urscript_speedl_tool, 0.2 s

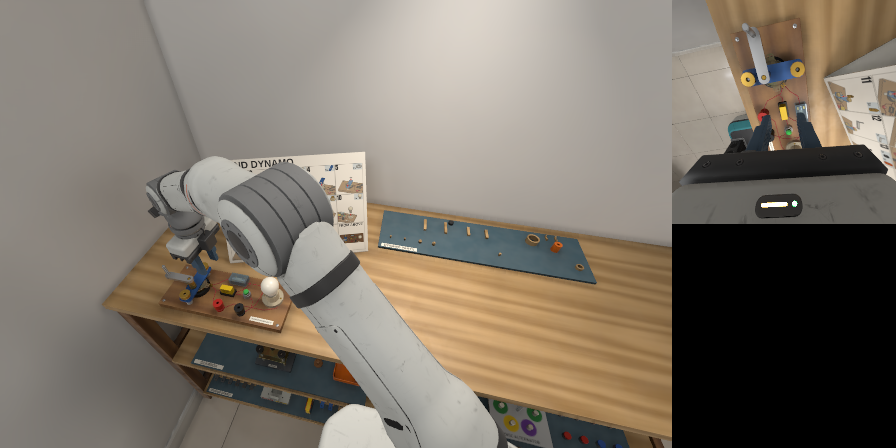R -316 595 460, 1 100 1, 32 -1 95, 36. Base. Camera 730, 0 71 71, 100 0 0

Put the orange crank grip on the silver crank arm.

speedl(in_tool([-0.213, 0.115, -0.013, 0.00, 0.02, 0.33]), a=5)
rq_move(172)
set_base([0.000, 0.000, 0.00])
